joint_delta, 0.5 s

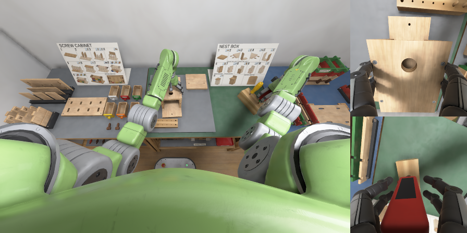R joints 41 42 27 29 138 120 -13, 528 -590 145, 0 -2 -100, -36 93 -1, 64, tips 18 -40 146, 18 40 146, -18 40 146, -18 -39 146. L joints -19 16 51 37 132 132 64, 576 27 141, 0 0 -100, -5 100 0, 126, tips 18 75 144, 18 -74 145, -18 -74 145, -18 75 144. Torso joints 798. Base. Head 0 65. Camera 95 -3 783, 42 0 -91, 0 -100 0

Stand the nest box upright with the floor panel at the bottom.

R500492529500482531482501t500500500i500500500m500500500r500500500 L500497517497488518488493t500455505i500570499m500572498r500428499 B500500500
